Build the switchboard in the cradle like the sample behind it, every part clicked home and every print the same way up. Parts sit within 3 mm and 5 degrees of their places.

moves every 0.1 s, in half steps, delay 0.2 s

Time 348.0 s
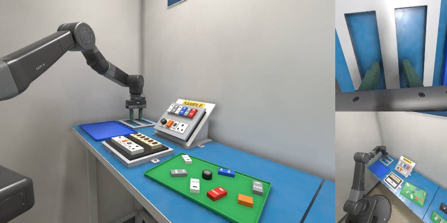C509 R457559495500600500422500437042e412459424

hold
hold
R499498499
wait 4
R499470499
R498444496
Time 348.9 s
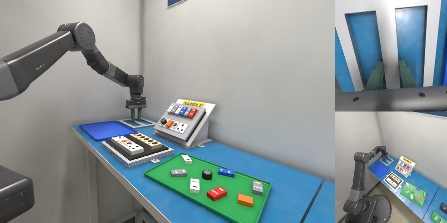C509 R457559495500600500422500437027e413460424

R492432482
R484438461
R469454430
R457476398
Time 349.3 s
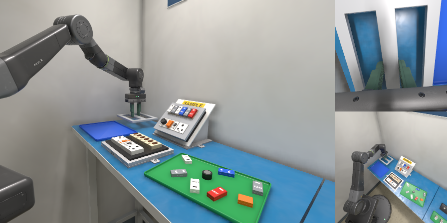C509 R456548492500600500422500437027e411454421

R453490381
R457496376500498500500
R477498375
R503498374
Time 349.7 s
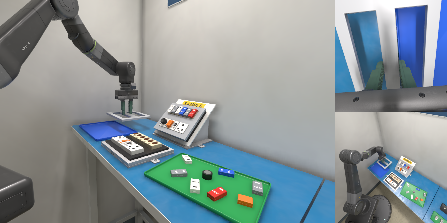C509 R448544471500600500422501437027e406436407

R530498376
R545498380
R556498383
R558498383
